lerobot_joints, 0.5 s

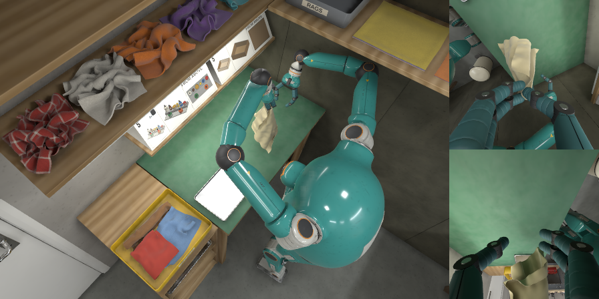R joints 70 92 -69 89 -52 76 3, 430 -392 171, -4 47 -88, -100 -6 1, 49, tips 0 -34 146, 12 33 147, -12 32 147. L joints 122 27 -69 75 -63 78 48, 405 -168 397, 0 -41 -91, 86 -47 21, 0, tips 0 6 143, 12 -6 145, -12 -6 145. Torso joints 479. Base. Camera 41 615 1422, 30 -41 -86, -79 -62 1
{"right_j1.pos": 70.3, "right_j2.pos": 92.1, "right_j3.pos": -69.4, "right_j4.pos": 88.6, "right_j5.pos": -51.8, "right_j6.pos": 76.2, "right_j7.pos": 3.5, "right_grip.pos": 39, "right_thumb_x.pos": 0.0, "right_thumb_y.pos": -33.7, "right_thumb_z.pos": 145.8, "right_index_x.pos": 11.5, "right_index_y.pos": 32.7, "right_index_z.pos": 146.8, "right_middle_x.pos": -11.5, "right_middle_y.pos": 32.0, "right_middle_z.pos": 147.2, "left_j1.pos": 122.2, "left_j2.pos": 26.9, "left_j3.pos": -69.1, "left_j4.pos": 75.4, "left_j5.pos": -62.7, "left_j6.pos": 78.2, "left_j7.pos": 48.1, "left_grip.pos": 0, "left_thumb_x.pos": 0.0, "left_thumb_y.pos": 5.9, "left_thumb_z.pos": 143.5, "left_index_x.pos": 11.5, "left_index_y.pos": -6.3, "left_index_z.pos": 145.0, "left_middle_x.pos": -11.5, "left_middle_y.pos": -5.8, "left_middle_z.pos": 144.9, "t1.pos": 479.4, "forward.pos": 0.0, "left.pos": 0.0, "turn_left.pos": 0.0}

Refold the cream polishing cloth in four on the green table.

{"right_j1.pos": 69.4, "right_j2.pos": 92.0, "right_j3.pos": -68.5, "right_j4.pos": 89.1, "right_j5.pos": -48.9, "right_j6.pos": 76.9, "right_j7.pos": 0.3, "right_grip.pos": 39, "right_thumb_x.pos": 0.0, "right_thumb_y.pos": -33.2, "right_thumb_z.pos": 145.8, "right_index_x.pos": 11.5, "right_index_y.pos": 33.0, "right_index_z.pos": 146.8, "right_middle_x.pos": -11.5, "right_middle_y.pos": 32.3, "right_middle_z.pos": 147.2, "left_j1.pos": 119.6, "left_j2.pos": 26.3, "left_j3.pos": -66.3, "left_j4.pos": 73.1, "left_j5.pos": -60.5, "left_j6.pos": 82.5, "left_j7.pos": 33.5, "left_grip.pos": 0, "left_thumb_x.pos": 0.0, "left_thumb_y.pos": -7.3, "left_thumb_z.pos": 136.2, "left_index_x.pos": 11.5, "left_index_y.pos": 4.7, "left_index_z.pos": 140.0, "left_middle_x.pos": -11.5, "left_middle_y.pos": 4.3, "left_middle_z.pos": 139.9, "t1.pos": 479.4, "forward.pos": -0.2, "left.pos": -0.1, "turn_left.pos": 0.0}
